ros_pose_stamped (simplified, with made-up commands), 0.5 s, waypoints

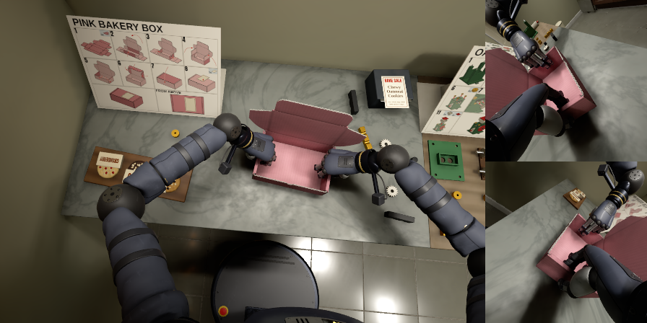R 473 -100 45, 1 0 -100, 7 100 0, 12, tips 16 33 124, 24 60 126, 6 60 125, -10 40 64, -22 39 58. L 502 117 37, 4 3 -100, 13 99 4, 11, tips 16 -34 124, 23 -60 124, 7 -60 124, -9 -43 51, -22 -42 50. Base. Camera 244 155 947, 26 1 -97, 10 -100 1
right_pose: {position: {x: 0.4732, y: -0.0996, z: 0.0446}, orientation: {x: 0.033, y: 0.999, z: 0.002, w: 0.005}}
right_gripper: {position: 0.0122}
right_thumb: {thumb_x: 0.0155, thumb_y: 0.0330, thumb_z: 0.1241}
right_index: {index_x: 0.0236, index_y: 0.0605, index_z: 0.1256}
right_middle: {middle_x: 0.0061, middle_y: 0.0599, middle_z: 0.1249}
right_ring: {ring_x: -0.0099, ring_y: 0.0402, ring_z: 0.0642}
right_little: {little_x: -0.0217, little_y: 0.0389, little_z: 0.0582}
left_pose: {position: {x: 0.5024, y: 0.1168, z: 0.0371}, orientation: {x: 0.066, y: 0.997, z: 0.017, w: 0.021}}
left_gripper: {position: 0.0110}
left_thumb: {thumb_x: 0.0163, thumb_y: -0.0336, thumb_z: 0.1239}
left_index: {index_x: 0.0230, index_y: -0.0596, index_z: 0.1239}
left_middle: {middle_x: 0.0066, middle_y: -0.0597, middle_z: 0.1235}
left_ring: {ring_x: -0.0095, ring_y: -0.0426, ring_z: 0.0513}
left_little: {little_x: -0.0222, little_y: -0.0422, little_z: 0.0502}
base: {forward: 0.0000, left: 0.0000, turn_left: 0.000}

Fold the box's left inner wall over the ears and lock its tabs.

right_pose: {position: {x: 0.4764, y: -0.1005, z: 0.0413}, orientation: {x: 0.032, y: 0.999, z: 0.001, w: 0.001}}
right_gripper: {position: 0.0110}
right_thumb: {thumb_x: 0.0157, thumb_y: 0.0329, thumb_z: 0.1241}
right_index: {index_x: 0.0236, index_y: 0.0603, index_z: 0.1256}
right_middle: {middle_x: 0.0061, middle_y: 0.0597, middle_z: 0.1259}
right_ring: {ring_x: -0.0095, ring_y: 0.0400, ring_z: 0.0644}
right_little: {little_x: -0.0211, little_y: 0.0394, little_z: 0.0580}
left_pose: {position: {x: 0.5008, y: 0.1214, z: 0.0380}, orientation: {x: 0.062, y: 0.998, z: 0.003, w: -0.001}}
left_gripper: {position: 0.0263}
left_thumb: {thumb_x: 0.0153, thumb_y: -0.0258, thumb_z: 0.1236}
left_index: {index_x: 0.0239, index_y: -0.0663, index_z: 0.1248}
left_middle: {middle_x: 0.0066, middle_y: -0.0661, middle_z: 0.1244}
left_ring: {ring_x: -0.0104, ring_y: -0.0404, ring_z: 0.0665}
left_little: {little_x: -0.0219, little_y: -0.0403, little_z: 0.0551}
base: {forward: -0.0001, left: 0.0000, turn_left: 0.000}
